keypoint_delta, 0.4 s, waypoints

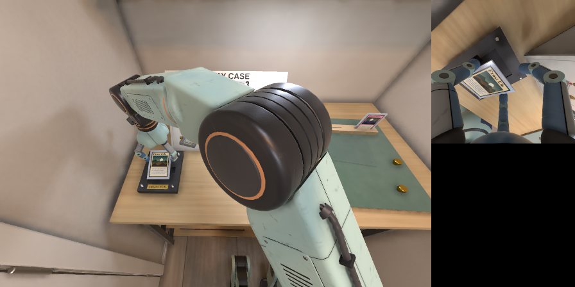R -190 496 352, 1 100 6, 89 -4 46, 77, tips 0 -53 147, 34 20 146, -40 24 146. Base. Camera 571, 0 79 62, 100 0 0

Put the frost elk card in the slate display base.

R499518501511499504485503490t500506500i500500500m505493499
